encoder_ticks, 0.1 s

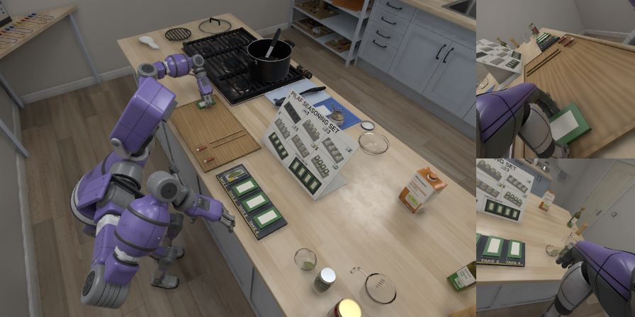R joints 155 72 -76 121 -85 100 -131, 414 -270 1170, 0 0 -100, 100 0 0, 96, tips 15 -12 123, 21 106 124, 4 106 125, -13 107 122. L joints 93 109 -77 69 140 -86 -101, 263 605 933, 1 0 -100, -54 84 0, 53, tips 15 -12 124, 24 -80 125, 7 -80 125, -10 -40 64. Torso joints 364. Base. Camera 519 -694 1953, -4 65 -75, 100 5 0
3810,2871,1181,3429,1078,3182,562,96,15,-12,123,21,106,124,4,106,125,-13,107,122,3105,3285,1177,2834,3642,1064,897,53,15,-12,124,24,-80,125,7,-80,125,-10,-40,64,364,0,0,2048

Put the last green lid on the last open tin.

3810,2869,1181,3429,1077,3183,563,96,15,-12,123,21,106,124,4,106,125,-13,107,122,3106,3282,1173,2831,3647,1064,894,37,17,-38,120,23,-70,124,6,-69,123,-10,-40,61,364,0,0,2048
